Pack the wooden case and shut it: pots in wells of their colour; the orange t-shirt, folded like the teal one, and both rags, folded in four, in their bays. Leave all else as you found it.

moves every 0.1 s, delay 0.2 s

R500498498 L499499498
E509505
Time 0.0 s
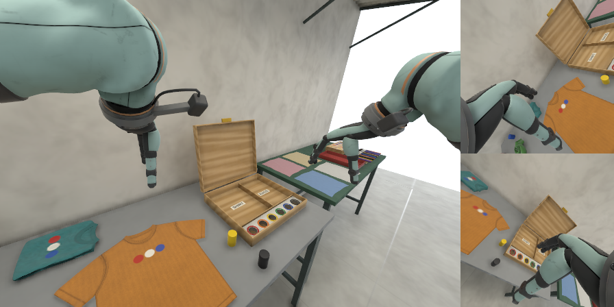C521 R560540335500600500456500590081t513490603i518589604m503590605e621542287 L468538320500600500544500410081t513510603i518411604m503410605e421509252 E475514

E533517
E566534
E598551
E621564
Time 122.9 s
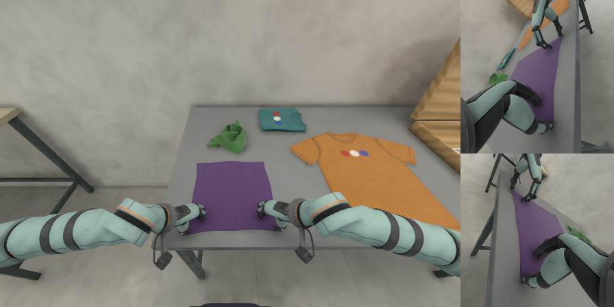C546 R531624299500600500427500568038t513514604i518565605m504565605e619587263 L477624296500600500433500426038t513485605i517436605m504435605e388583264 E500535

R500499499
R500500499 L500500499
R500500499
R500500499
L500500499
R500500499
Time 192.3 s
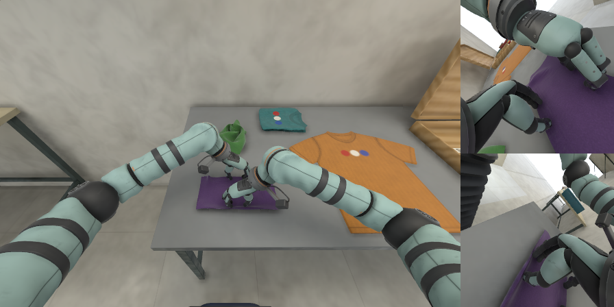C547 R509623311500600500400500500031t513517604i517561605m503562605e595592281 L508623336500600500400500499031t513482604i518439605m503439605e430584291 E500535

R500500499
hold
Ri501500501
hold
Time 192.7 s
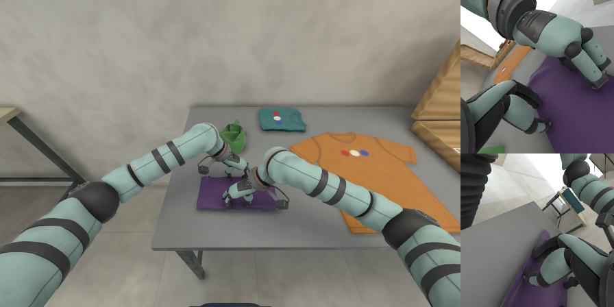C547 R509624312500600500400500500031t513517604i517561605m503562605e595592281 L508623336500600500400500499031t513482604i518439605m503439605e430585291 E500535

hold
Ri500501500
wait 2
L499499499
R499500499 L499500499
hold
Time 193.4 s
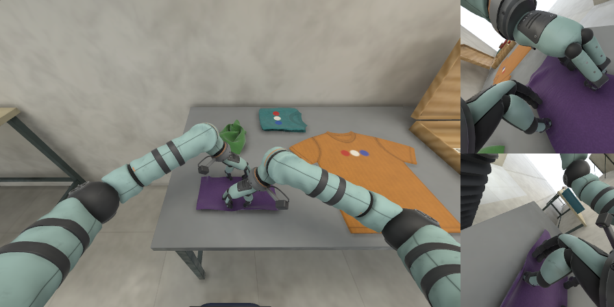C547 R509624311500600500400500500032t513517604i518561606m503562605e595592281 L508623336500600500400500499031t513482604i518439605m503439605e430585291 E500535

R500500499 L500499499
L500500499
R500501499m500499500
Ri499501500 Li500499500
hold
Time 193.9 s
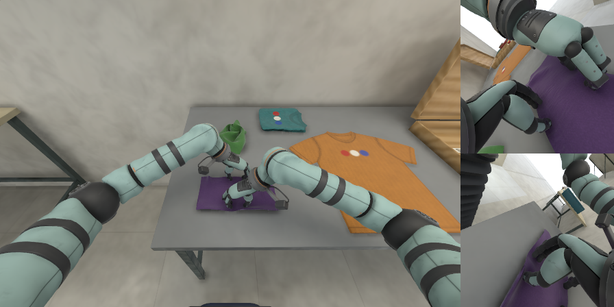C546 R508624312500600500400500500031t513517604i518561605m503561605e595592281 L508624336500600500400500499031t513482604i518440605m503439605e430585291 E500535

Rm501500500
Ri500501500
L500500499t500500501
R500500500500500500500t500505500i500496500m500495500 Lt500496500i500505500m500505500
R500500500500500501500 L499500499500500499500t500495500
R500501499500500502500i500496500 L499500499500500498500t500494500i500505500m500505500
Rt500504500i500495500m500495500 Lt500495500i500505500m500505500
Rt500504500m500495500 Lt500495500i500505500m500505500
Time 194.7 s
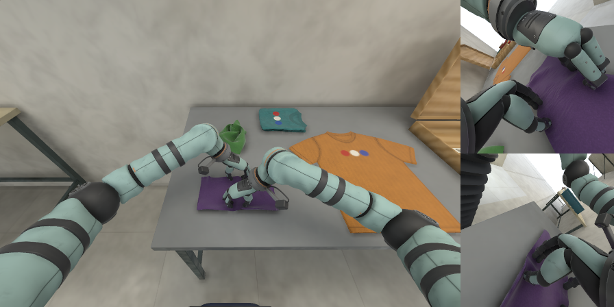C546 R508624312499600500400499500028t513519604i517559605m504559605e595592281 L508624336500600500400500499028t513482605i518441605m503441605e430585291 E500535

R500500500t500504500i500495500m500495500 L500501500t500495500i500505500m500505500
Rt500504500i500495500m500495500 Lt500495500i500505500m500505500
R500501499t500504500i500495500m500495500 Lt500495500i500505500m500505500
Rt500505500i500495500m500495500 Lt500495500i500506500m500505500
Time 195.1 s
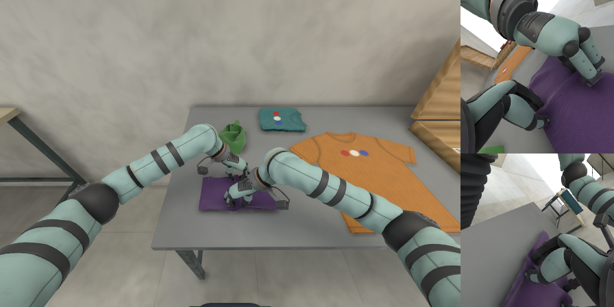C546 R508624312498600500400498500018t513523604i517554605m504553605e596593281 L508624336502600500400502499016t513476605i517448605m503448605e430585291 E500535

Rt500505500i500495500m500495500 L500500499t500494500i500506500m500506500
Rt500506500i500494500m500495500 Lt500494500i500507500m500506500
Rt500506500i500494500m500495500 Lt500497499i500508498m500506499
R501501500t501506500i500494500m500495500 Li500509498m500507499
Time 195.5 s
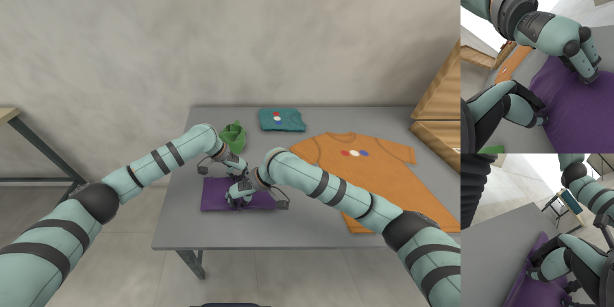C546 R508624312498600500400498500009t512526605i517548606m504547605e596593281 L508624336502600500400502499008t512473605i518452606m503453606e430585291 E500535

Rt501507499i500493498m500494499 Lt501495499i500504499m500505499
Rt501508499i500493498m500497499 Lt501490498i499505498m500501499
R500501499t501508498m500496498 Lt501486496i499507497m500502498
Rt502513497i499494498m500495498 Lt502483495i498510496m501503497
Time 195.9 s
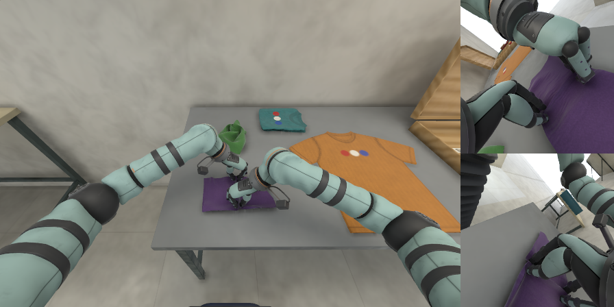C546 R508624312498600500400498500002t512529606i518543606m504544606e596593281 L508624336502600500400502499003t512473605i519456606m503459606e430585291 E500535

Rt502517494i499491496m500493497
hold
Lm500504498
hold
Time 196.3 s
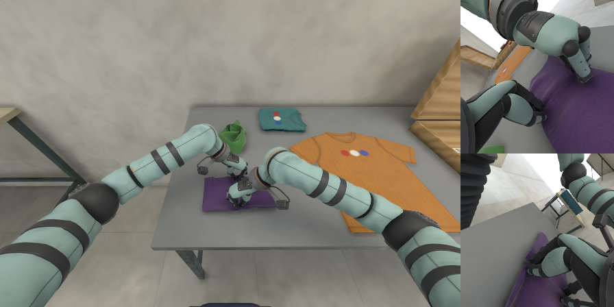C546 R508624312498600500400498500001t511530606i518542606m503544606e596593281 L508624336502600500400502499001t512470605i518455606m504457605e430585291 E500535

hold
R501499499 L500499500
R501497499 L500496500
R500493499 L500492500
R500489499 L500488499
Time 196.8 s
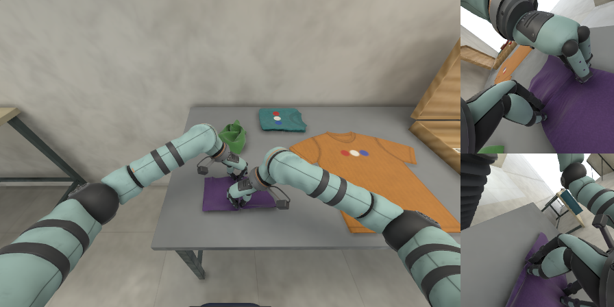C546 R509623312498600500400498500000t512530605i519542605m503544606e596592281 L508623336502600500400502499001t511469605i517455606m503457605e430585290 E500535

R500486499 L500487498
R500486498 L499487498
R499486499 L499486499
R499486499 L500486499
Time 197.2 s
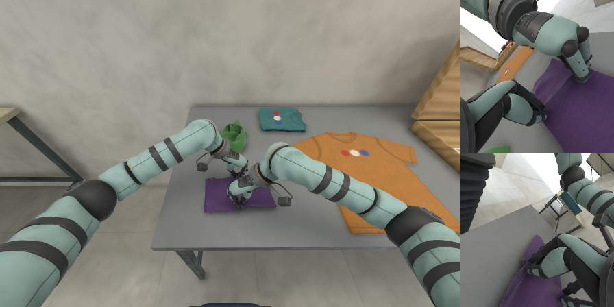C547 R509619312498600500400498500000t512530605i519542605m503543606e596590282 L508619336502600500400502499000t511469605i517455606m503457605e429583291 E500535

R500487499 L500486499
R500488499 L500488499
R500490499 L500490499
R500494499 L500493499
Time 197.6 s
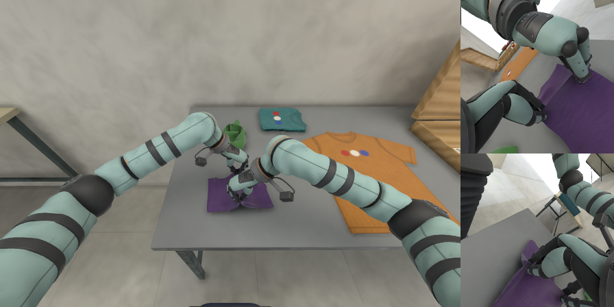C547 R509613312498600500400498500000t512530605i519542605m503543606e597587284 L508614336502600500400502499000t511469605i517455606m503457605e429580292 E500535

hold
R499498499
hold
hold
hold
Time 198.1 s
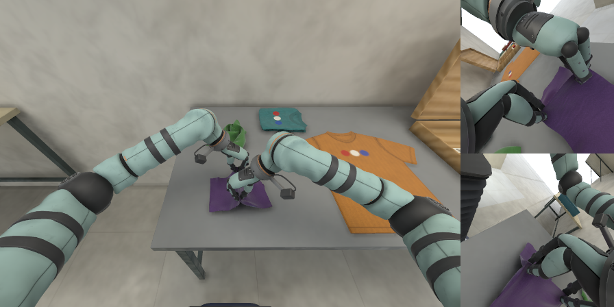C547 R508611312498600500400498500000t512530605i519542605m503543606e597585285 L508612336502600500400502499000t511469605i517455606m503457605e429579293 E500535

R500496499 L499496499
R500493499 L499492499
R500488499 L500487499
R500484498 L500484500
R500482498 L500482500
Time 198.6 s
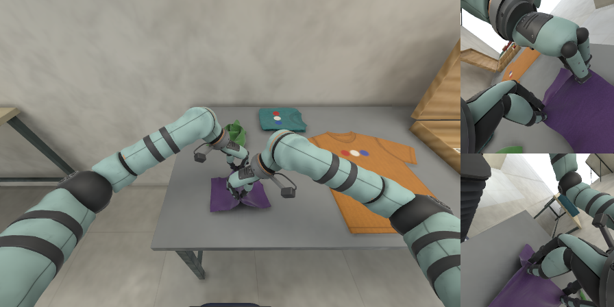C547 R508610312498600500400498500000t512530605i519542605m503543606e597584285 L508610336502600500400502499000t511469605i517455606m503457605e428578293 E500535

R500481499 L499481499
R499481499 L499480499
R499481499 L500480499
R500481499 L500481499
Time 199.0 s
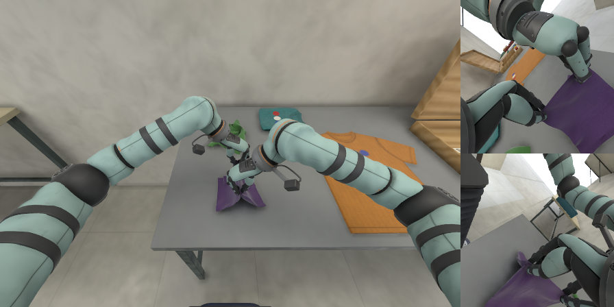C547 R508602312498600500400498500000t512530605i519542605m503543606e597579287 L508602336502600500400502499000t511469605i517455606m503457605e428574294 E500535

R500481499 L500481500
R500480499e497491504 L499481500
R500480498 L499481499
R499481498 L500481499
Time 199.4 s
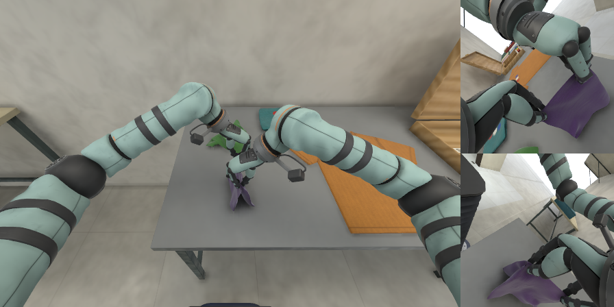C547 R509594312498600500400498500000t512530605i519542605m503543606e597574289 L508594336502600500400502499000t511469605i517455606m503457605e428569296 E500535

R499482499 L500481499
R500481499 L499482500
R500483499 L500482500
R500487499 L500486499
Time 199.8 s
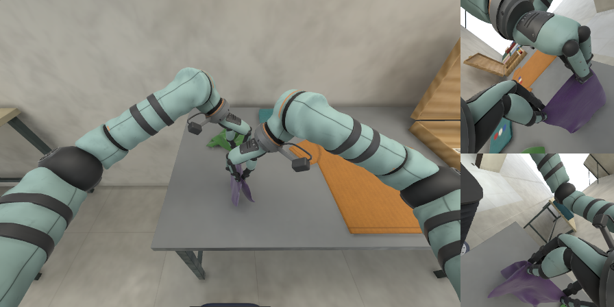C546 R508587312498600500400498500000t512530605i519542605m503543606e597569291 L508587336502600500400502499000t511469605i517455606m503457605e428565297 E500535

R500491498 L499491499
R500495498 L499495499
hold
hold
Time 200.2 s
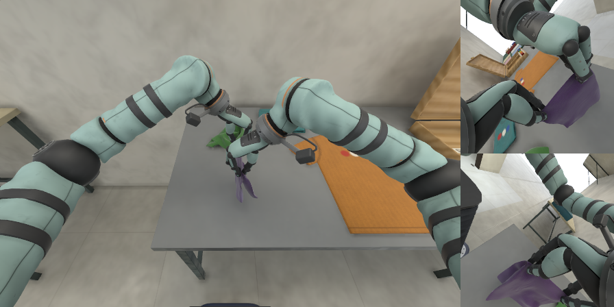C546 R509582312498600500400498500000t512530605i519542605m503543606e597565292 L508582336502600500400502499000t511469605i517455606m503457605e428561298 E500535

hold
L500499499
hold
hold
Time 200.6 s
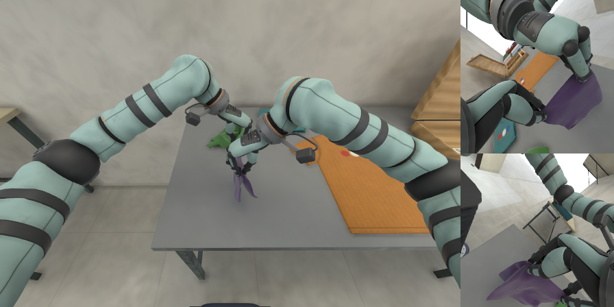C546 R509582312498600500400498500000t512530605i519542605m503543606e597565292 L508582336502600500400502499000t511469605i517455606m503457605e428561298 E500535

hold
hold
hold
hold
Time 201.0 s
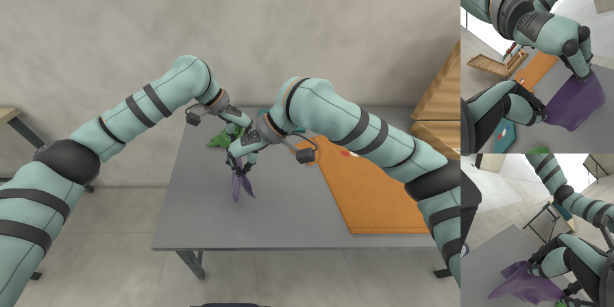C546 R509582312498600500400498500000t512530605i519542605m503543606e597565292 L508582336502600500400502499000t511469605i517455606m503457605e428561298 E500535

hold
hold
hold
hold
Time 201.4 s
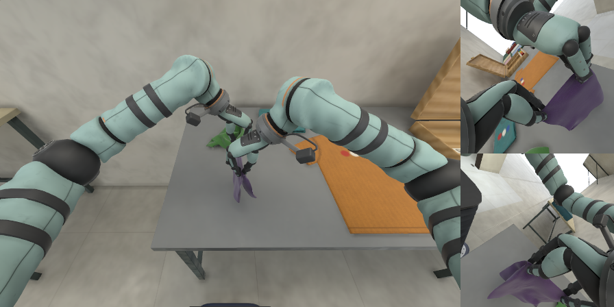C546 R509582312498600500400498500000t512530605i519542605m503543606e597565292 L508582336502600500400502499000t511469605i517455606m503457605e428561298 E500535

hold
hold
R499497502501500500500 L499497502502500500500
R499496506503501500500 L499496507504499500500
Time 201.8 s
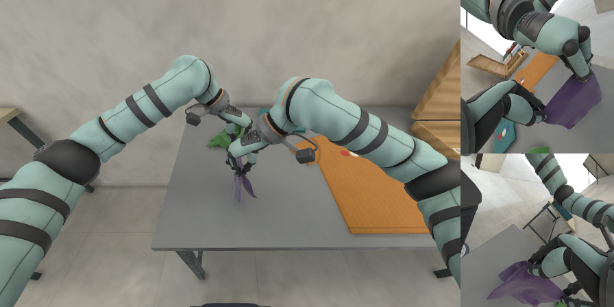C546 R509582312498600500400498500000t512530605i519542605m503543606e597565292 L508582336502600500400502499000t511469605i517455606m503457605e428561298 E500535

R499495512506501500500 L499494512506498500500
R499493516509501500500 L499493517508498500500
R499491519510502499500 L499492520510497499500
R499491521510502499500 L499491521511497499500
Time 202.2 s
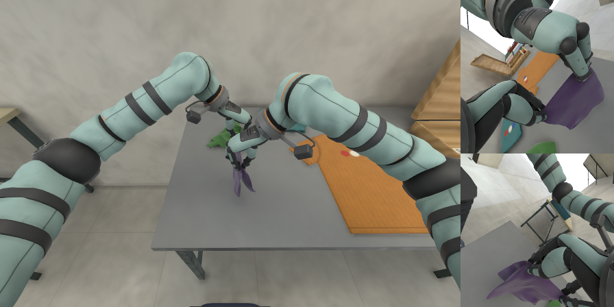C546 R508581316498600506400498501000t512530605i519542605m503543606e596564293 L508581341502600507400502498000t511469605i517455606m503457605e429560298 E500535

R498492521511502500500 L499492521511497500500
R498492520511502500500 L499492521511497500500
R499491520511502500500e492504503 L499492521511497499500
R499491520511502500500 L499492522511496499500
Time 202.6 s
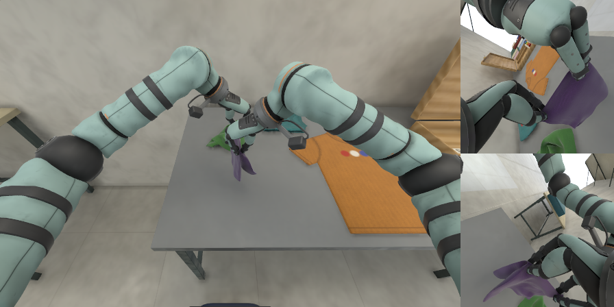C546 R508578325499598519400498503000t512530605i519542605m503543607e594563294 L508578350502598520400503494000t512469605i517455606m503457605e431559298 E500535

R498492520511502499500 L499492521510496500500
R498492518510501499500 L499493519509497500500
R499493513508501500500 L500494514508498499500
R499495507505501500500 L500496508505499500500
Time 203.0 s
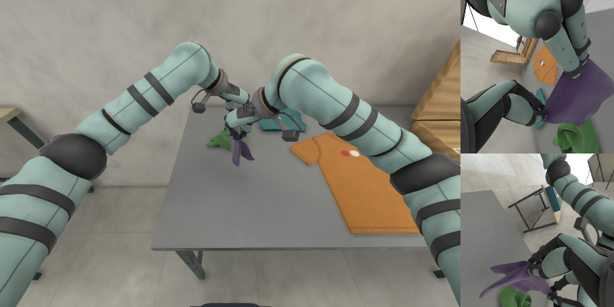C546 R507575337500593536400498506000t511530605i519542605m503544607e591564295 L507574361500593537401505489000t512469605i517456606m503457605e433558299 E500535

R499497502 L499497503
L499498500501500500500
R500498498501500500500
hold
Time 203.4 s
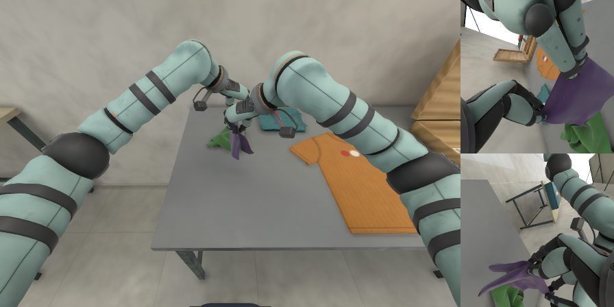C546 R507574340500591541400498506000t511530605i519542605m503543607e590564296 L507573365500591542401506488000t512469605i517456606m503457606e434558299 E500535

hold
hold
B500497500
B501492500
L501499499 B501488500
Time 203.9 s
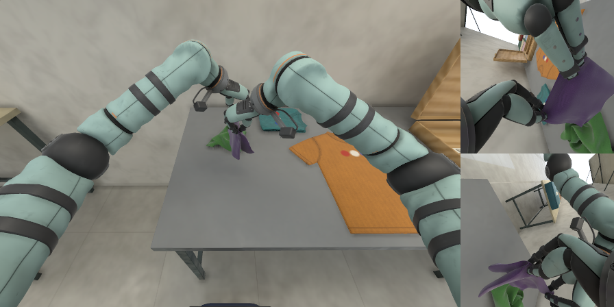C546 R507574340500591542400497506000t511530605i519542605m503543607e590564296 L507573365500590543401506488000t512469605i517456606m503457606e434558299 E500535

B501484500
B501480500
B502476500
B502473500
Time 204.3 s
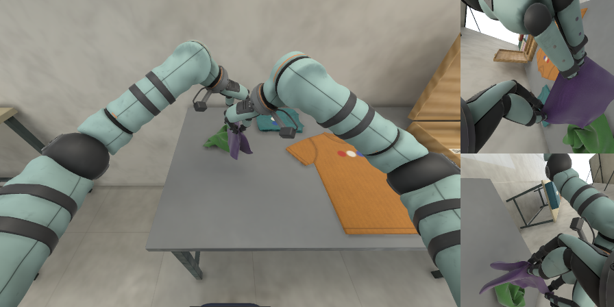C546 R507574341501591542400498507000t511530605i519542605m503544607e590564295 L507573365500590543401506488000t512469605i517456606m503457606e434558299 E500535

B502469500
B502465500
B503461501
B503458501
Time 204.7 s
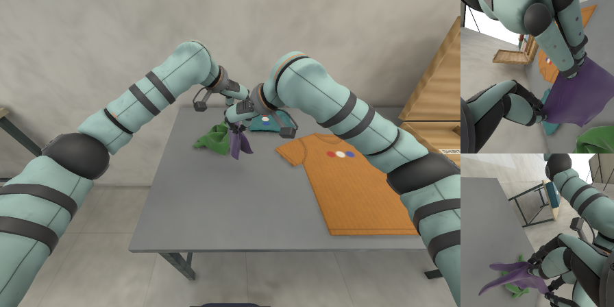C546 R507574341501591542400498507000t511530605i519542605m503544607e590564296 L507573365500590543401506488000t512469605i517456606m503457606e434558299 E500535

B503455500
B503451500
B503448500
B504445500
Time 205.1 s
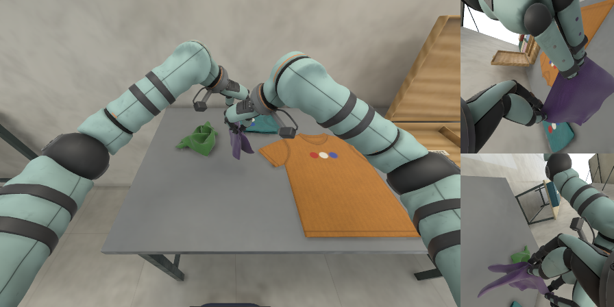C546 R507574341501591542400498507000t511530605i519542605m503544607e590564296 L507573365500590543401506488000t512469605i517456606m503457606e434558299 E500535

B504443500
B504441501
B504438501
B505435500
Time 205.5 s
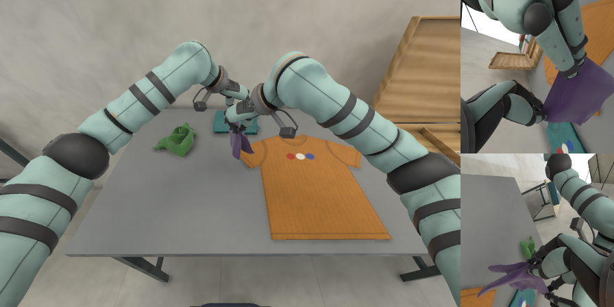C546 R507574341500591542400498507000t511530605i519542605m503544607e590564296 L507573365500590543401506488000t512469605i517456606m503457606e434558299 E500535

B505434500
B504433500
B504431500
B505429500
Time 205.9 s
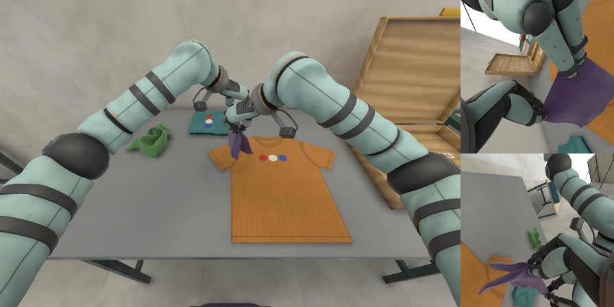C546 R507574341500591542400498507000t511530605i519542605m503544607e590564296 L507573365500590543401506488000t512469605i517456606m503457606e434558299 E500535

B505428501
B505427501
R500498498 B505427500
B505427500
